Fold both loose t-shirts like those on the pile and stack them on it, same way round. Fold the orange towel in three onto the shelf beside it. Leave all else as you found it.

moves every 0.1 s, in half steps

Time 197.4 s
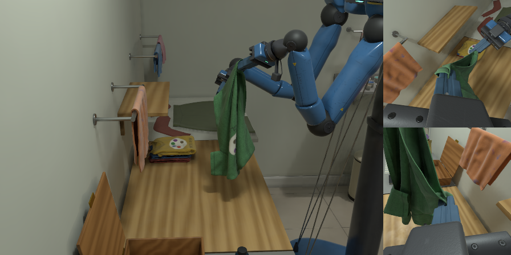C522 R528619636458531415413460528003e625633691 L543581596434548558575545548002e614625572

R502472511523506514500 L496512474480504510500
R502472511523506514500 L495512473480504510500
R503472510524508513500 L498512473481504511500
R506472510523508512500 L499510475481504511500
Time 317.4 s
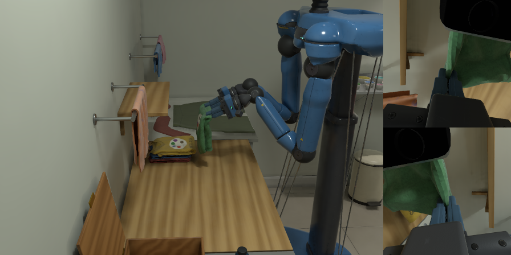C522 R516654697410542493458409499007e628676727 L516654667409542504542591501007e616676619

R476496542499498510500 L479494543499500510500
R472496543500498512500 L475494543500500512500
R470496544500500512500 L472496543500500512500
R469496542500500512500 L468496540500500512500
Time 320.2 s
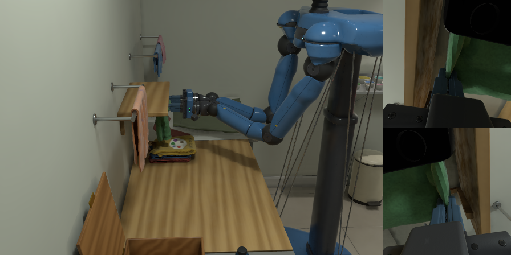C522 R467652723400497492503400501007e603675723 L468652694400496502496600500006e588666642

R501498497 L502498499
hold
hold
hold
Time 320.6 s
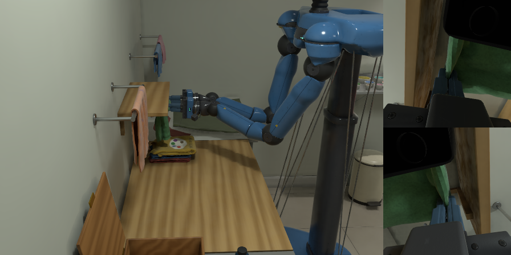C522 R467652723400497492503400501007e603675723 L468652694400496502496600500006e588666642

hold
hold
hold
hold
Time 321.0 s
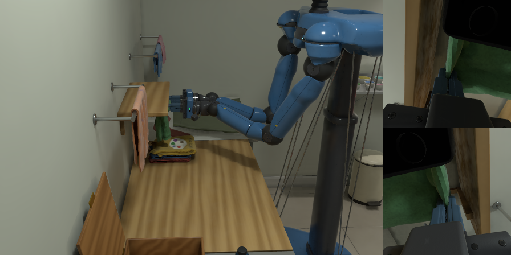C522 R467652723400497492503400501007e603675723 L468652694400496502496600500006e588666642

hold
hold
hold
hold
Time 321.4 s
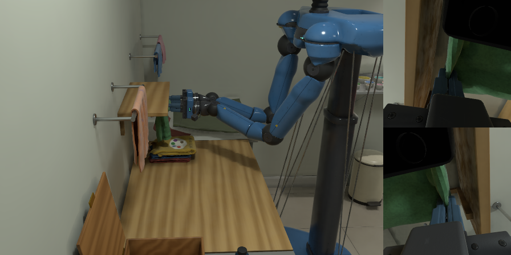C522 R467652723400497492503400501007e603675723 L468652694400496502496600500006e588666642

hold
hold
hold
hold
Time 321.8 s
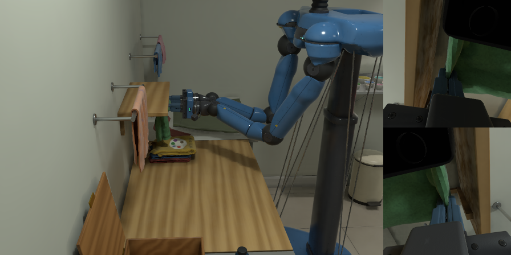C522 R467652723400497492503400501007e603675723 L468652694400496502496600500006e588666642

hold
hold
hold
hold
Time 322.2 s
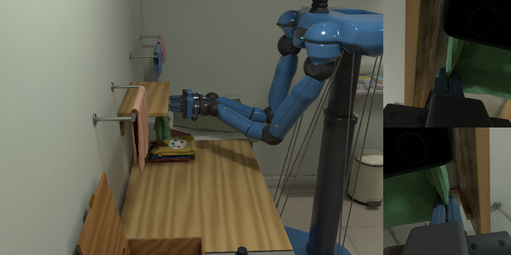C522 R467652723400497492503400501007e603675723 L468652694400496502496600500006e588666642

hold
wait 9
R500500500 L499498498
R494500501 L493500500
R488502500 L488502500
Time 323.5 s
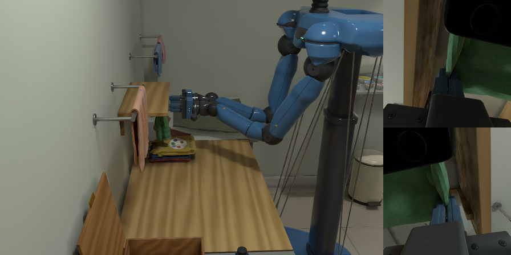C522 R466652723400497492503400501007e602675723 L467652694400496503496600500006e587666642

R483504499501500502500 L484504500499500503500
R481506500499500503500 L481506500
R481506500499500503500 L480506498499500503500
R480506498499500503500 L480506498
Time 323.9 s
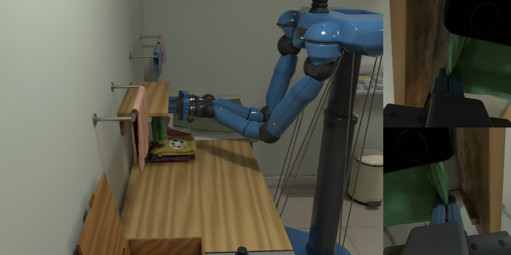C522 R462654723400495492505400501007e599675724 L463654693400495503495600500006e585665643

R477506497500500504500 L478508499499500503500
R477508500 L474508499500500504500
R472510500499500503500 L471510499
R469512500499500503500 L471512499499500503500
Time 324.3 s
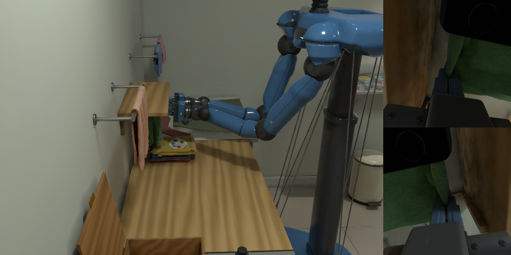C522 R457656722401493492507400501007e594673724 L458656693400493503493600500006e581662644

R469514500500500504500 L469512500500500504500
R468514498 L469514500
R471516499499500503500 L471516499499500503500
R476518498 L474518499
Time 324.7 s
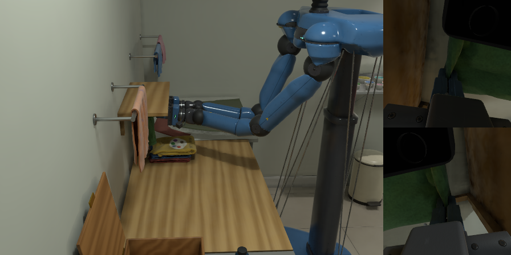C522 R449660722401491492509400501007e588671724 L450660693400490502490600499006e575658646

R481524500500500496500 L481524500500500496500
R488526500501500490500 L490526499501500490500
R504526500502500487500 L504526500502500487500
R518526499501500486500 L516526500501500486500
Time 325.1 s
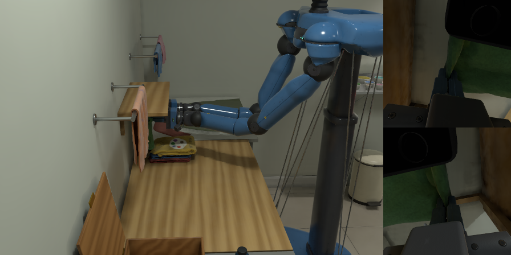C522 R448666722400499492501400500007e586671724 L449666693400498502498600500006e573656647

R526524501501500486500 L526526501500500484500
R529524501501500486500 L531524500500500484500
R530522503500500484500 L531522500501500486500
R531522500500500484500 L529522501501500486500
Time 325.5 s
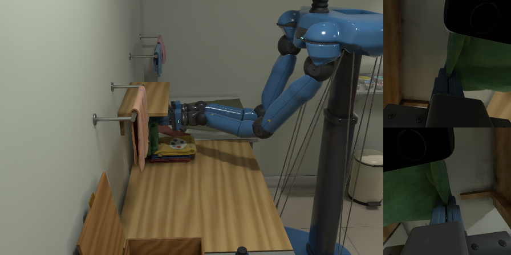C522 R454671722401510492490401500007e591673724 L455671693401510502510599500006e578660645

R531520500501500486500 L529522501501500486500
R531522500501500486500 L531522500501500486500
R531520500501500486500 L532520499500500484500
R532520499501500486500 L533520501500500484500
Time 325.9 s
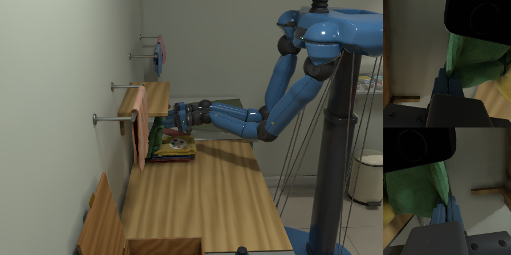C522 R461676722403521492479402500007e597674724 L462676693402522503522598501006e582663644

R531520500501500486500 L531520500501500486500
R531524500500500484500 L529522501501500486500
R528524500500500484500 L529522501501500486500
R529524501501500486500 L531524500501500486500
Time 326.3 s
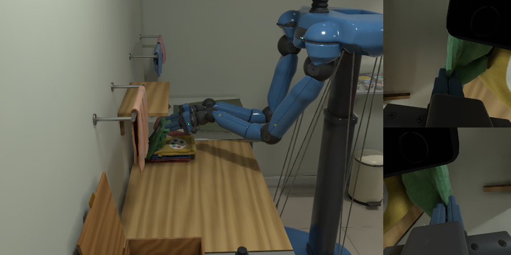C522 R468681723406533492467405500007e602675723 L469681694405532503532595501006e586665642

R529522501501500486500 L528524500499500487500
R528522500501500486500 L528522500499500487500
R528522500502500487500 L529522501501500486500
R528522500500500488500 L527522502502500487500
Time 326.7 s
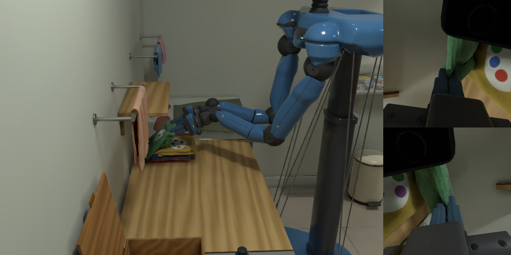C522 R473686723409541492459409499007e606676723 L474686694409541503541591501006e589667641

R526520501500500488500 L526520501500500488500
R526520501500500488500 L525522499500500488500
R524520502500500488500 L525520499500500488500
R523518500501500490500 L523516500500500488500
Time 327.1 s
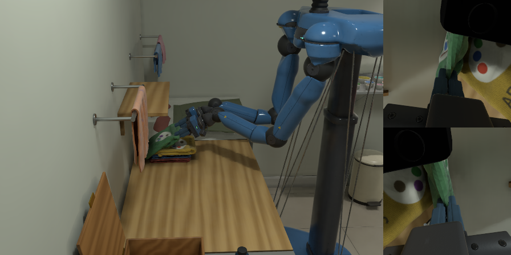C522 R480691723413549492451413499007e609676723 L481691694413549503549587501006e592668640

R523516500501500490500 L522516501501500490500
R522516501499500491500 L522516501499500491500
R519514500500500493500 L522516501499500491500
R516512500500500493500 L517514501500500493500
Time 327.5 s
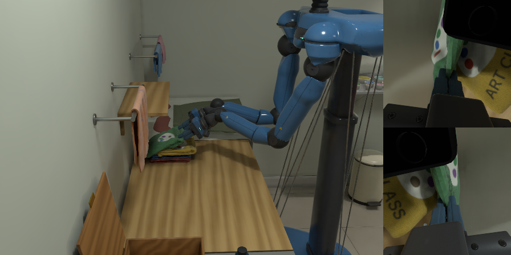C522 R484694723416554493446416499007e612676723 L485694694416555503555584501006e593669639

R516512500500500493500 L516512500500500493500
R514510501499500494500 L513508499
R509506499 L507504500501500497500
hold
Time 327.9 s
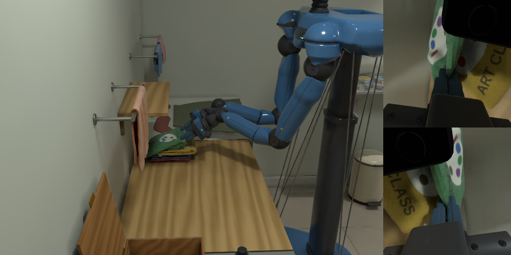C522 R487696723418557492443418499007e613676723 L487696694418557503557582502006e595670638

R500500500 L500500500
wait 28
R504502500502500499500 L504502500499500498500
R507504500501500497500 L507504500
R512504500500500496500 L512504500500500496500
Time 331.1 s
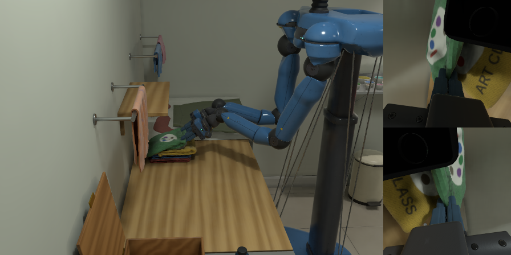C522 R487697723419558493442418499007e614676723 L488697694418558503558582501006e595670638

R514506501500500496500 L514506501501500495500
R515508502500500496500 L516508500501500495500
R517508501501500495500 L516508500500500496500
R516508500501500495500 L516508500500500496500
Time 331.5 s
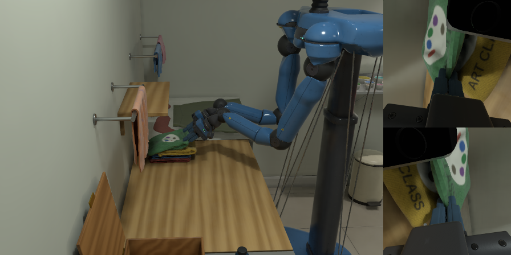C522 R490698723420560492440420499007e616677723 L491698694420560503560580502006e596670638

R516508500500500496500 L517508501501500495500
R514508501500500496500 L517508501501500495500
R514506501500500496500 L514506501500500496500
R513504502500500496500 L512506500500500496500
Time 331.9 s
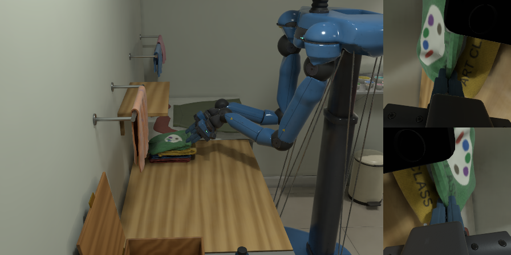C522 R494700723423563493437422499007e618677723 L495700694422563503563578502006e598671637

R510504501 L509504499
L504502500499500498500
hold
hold
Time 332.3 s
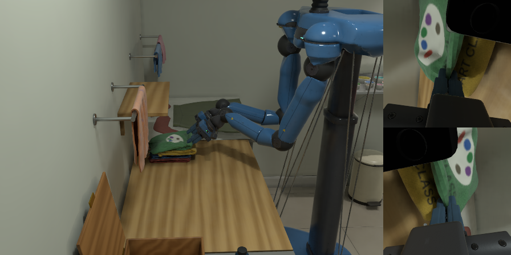C522 R495701723423564493436423499007e619677723 L496701694423564503564577502006e598671637

R502500499 L502500499
R504500500 L504500500
R506500499 L506502499
R504500500501500497509 L504500500500500500509
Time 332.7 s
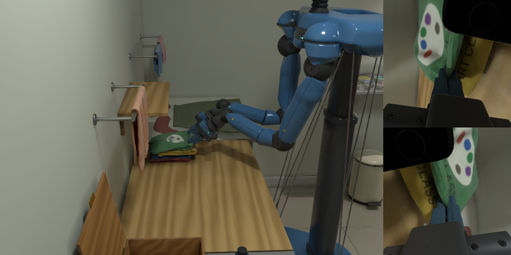C522 R496701723423564493436423499007e620677723 L497701694423564503564577502006e598671636

R500498500 L500496500
R496494500500500500518 L496492500500500500518
R496492500 L493492500
R496492500500500500525 L493492500500500500508
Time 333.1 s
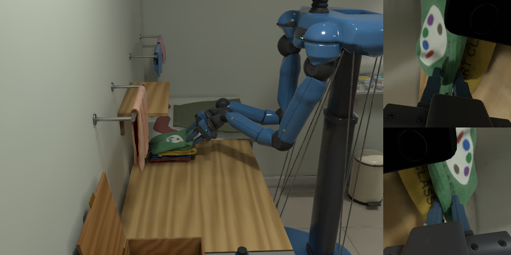C522 R495700723424564493436423499025e619677723 L496700694423564503564577501031e598671637

R493492500 L496492500
R493492500 L496492500
hold
R503498501 L502498499
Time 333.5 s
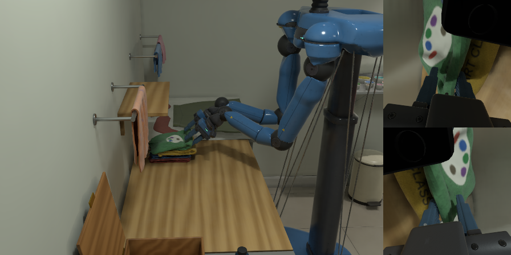C522 R494699723424564493436423499032e617677723 L495698694423564503564577501032e597671637

R512498500 L512498500
R523496500501500497500 L523498500501500497500
R533494501 L533494501
R536490502501500497500 L538490501501500497500
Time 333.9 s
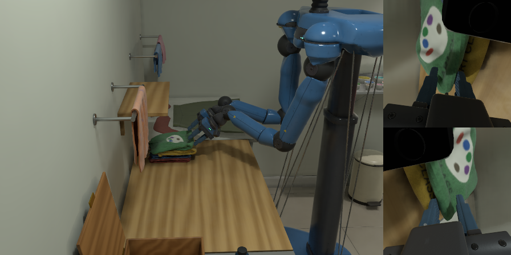C522 R500698724425565493435424498032e621677722 L500697694424565503565576502032e600672636

R538488501500500496500 L539486502500500496500
R539482500 L539484500
R539478500 L538478498
R535472500 L536472494
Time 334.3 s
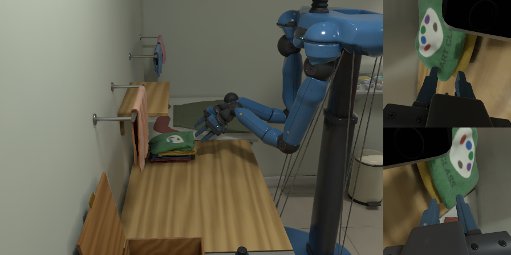C522 R508693724426566493433425499032e628676722 L509693694425566503567575502032e604673634

R532466499 L534466494
R529462499 L530462491
R524462497 L524462490
R520464498 L520464490
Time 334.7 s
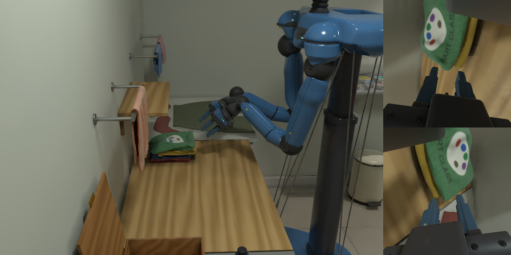C522 R514685723426566493433425499032e632676722 L515685692425566503566575502032e606674632

R515468498 L514468492
R511474498 L509474492
R506484499 L504484495
hold
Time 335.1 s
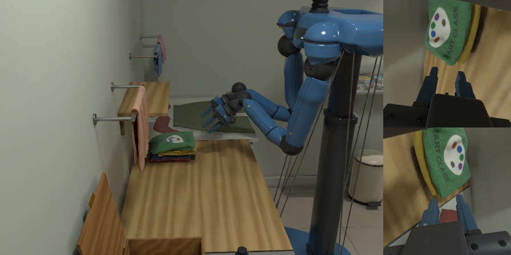C522 R516680723426567493433425499032e632675722 L517680691425566503567575502032e607674632

hold
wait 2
B500501500
B499504500
B498511500
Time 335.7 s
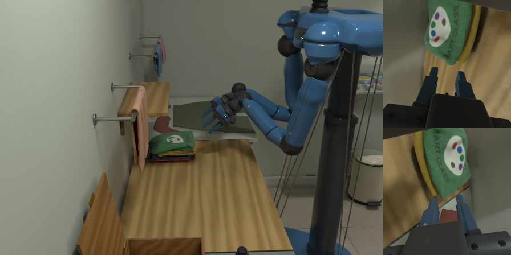C522 R516681722426567493433425499032e632675721 L517680690425567503567575501032e607674631

B497518500
B496525501
B495532501
R500498496 B494539500
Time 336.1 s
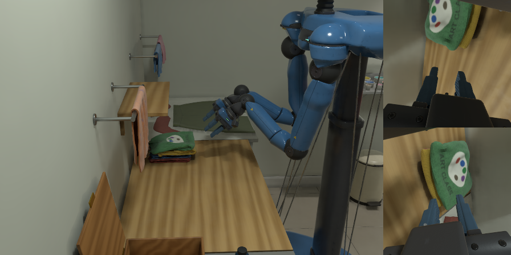C522 R519681710426567492433425499032e634675710 L519680677425566503567575502032e609674621

B493544500
B492548501
B491551501
B491554501
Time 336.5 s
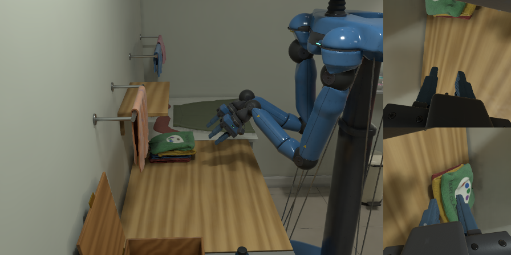C522 R523681688426567492433425498032e638676689 L524680655425566503567575502032e613674600

B491556501
B491557501
B491556501
B491554501
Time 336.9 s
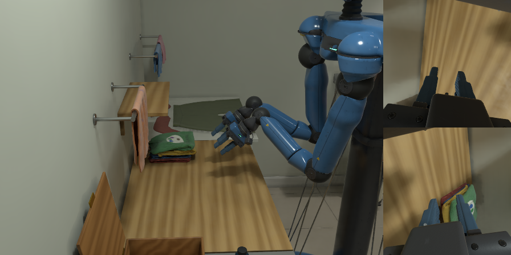C522 R527680662426567492433425498032e642675664 L528680630425566503567575502032e618674575

B491552500
B492549500
B493544501
B494539501
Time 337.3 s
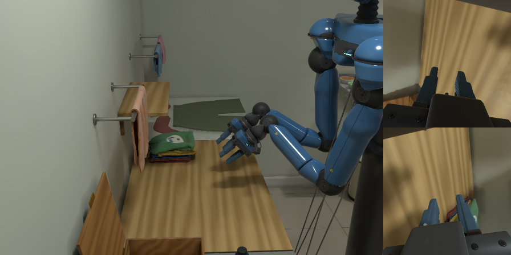C522 R531680641426566492433425498032e646675643 L532680609425566503566575502032e622674553

B495533500
B496526500
B497519501
B498512500
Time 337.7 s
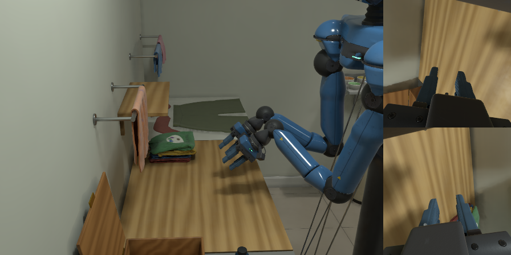C522 R533680630426566492433425498032e649675631 L534680598425566503566575502032e624674541

B499505500
hold
hold
hold
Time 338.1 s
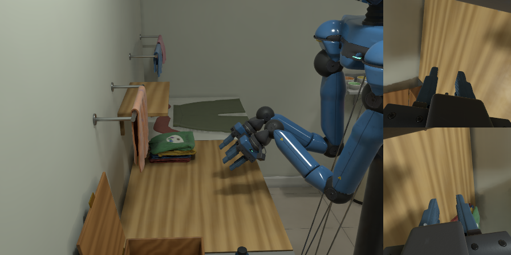C522 R533681630426567492433425498032e649675629 L534680598425566502567575502032e624674540

hold
hold
R491494489500500504533 L491496482499500503532
R479492480500502507500 L480492467500500507500
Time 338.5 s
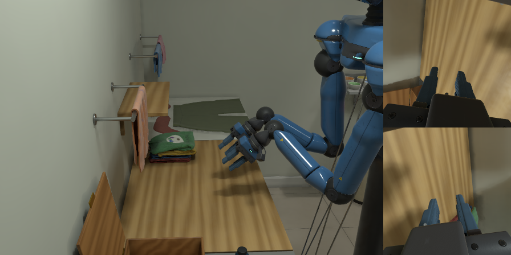C522 R532680629425565492434424498032e649676630 L533680596425566502566575502032e625674539

R473490474501502509500 L474490457499500510500
R470488469502500511500 L470488450499498510500
R468486466500500512500 L467486445499498510500
R464484463500502512500 L465486442498498513500
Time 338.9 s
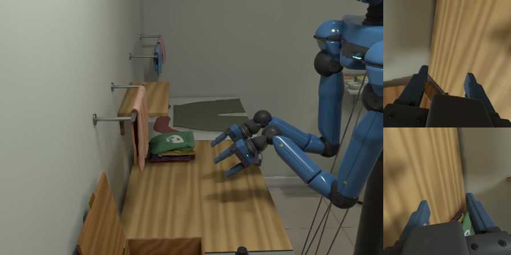C522 R525677621419559493441419498065e645676631 L526677584419559501559580502064e626675534

R461482463501502513500 L463484438499498514500
R458482462500502516500 L461484435498498515500
R458484462501502518500 L459484436498498515500
R458482462501502518500 L458484439499498517500
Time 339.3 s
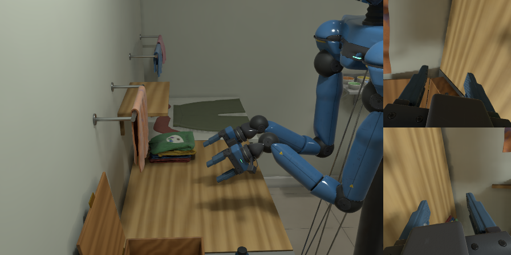C522 R515674613413549496451413498065e639676631 L517674570413550500550587502064e629676529

R458482465501504518500 L457482444498498520500
R458482469500504519500 L457482449498498520500
R458484474501502521500 L460484457498496520500
R461484477501504521500 L461484463498496520500
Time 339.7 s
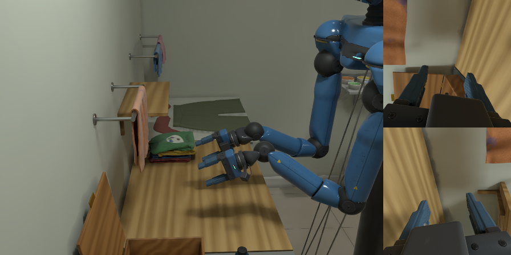C522 R506670606406535498465406499065e633677630 L508670559407536497536593501064e630676527

R464484479501506521500 L464484468498496520500
R465484481501504521500 L465484470499494522500
R466486483501504521500 L466486471499494522500
R469486484501506521500 L467484473499494522500
